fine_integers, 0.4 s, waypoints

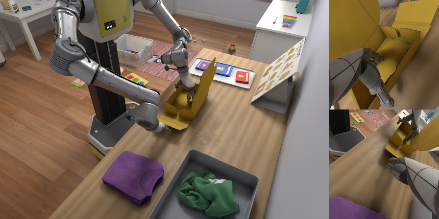R 652 -294 809, 5 -25 -97, -21 94 -25, 41, tips 30 105 101, 29 152 109, 5 172 103, -19 154 109. L 537 85 788, -21 4 -98, -96 19 21, 104, tips 8 19 128, 25 -115 133, 6 -115 131, -12 -113 131. Base. Camera 1130 -756 1633, -48 55 -68, 75 66 0
65230,-29414,80911,-3388,30717,-3967,4091,3041,10455,10120,2878,15175,10878,456,17157,10262,-1871,15402,10864,53728,8482,78828,18953,-23166,-2479,10370,778,1900,12788,2530,-11504,13329,641,-11520,13121,-1178,-11278,13121,0,0,0

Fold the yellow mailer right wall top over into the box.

63780,-26841,80964,-3387,30834,-3480,4038,3087,10467,10146,2843,15449,10516,486,16998,10039,-1902,15744,10417,53462,8770,77640,18720,-22775,-3160,10370,725,1846,12802,2448,-11661,13274,647,-11809,13260,-1138,-11339,13096,4,-9,-2
